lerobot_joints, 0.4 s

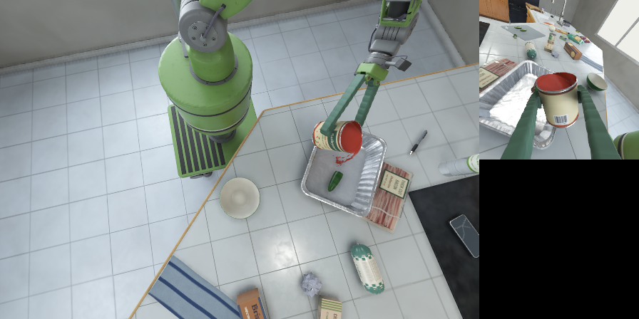R joints 14 41 109 124 -71 119, 433 -350 163, -48 -69 -55, -86 25 44, 100. Torso joints 96. Camera 51 -498 769, 5 22 -97, 97 -23 0
{"j1.pos": 14.3, "j2.pos": 41.4, "j3.pos": 108.7, "j4.pos": 123.9, "j5.pos": -70.7, "j6.pos": 118.7, "grip.pos": 72, "t1.pos": 96.2}

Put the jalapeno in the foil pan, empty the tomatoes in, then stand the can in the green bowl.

{"j1.pos": 16.5, "j2.pos": 41.0, "j3.pos": 106.7, "j4.pos": 128.2, "j5.pos": -70.8, "j6.pos": 102.8, "grip.pos": 63, "t1.pos": 96.3}
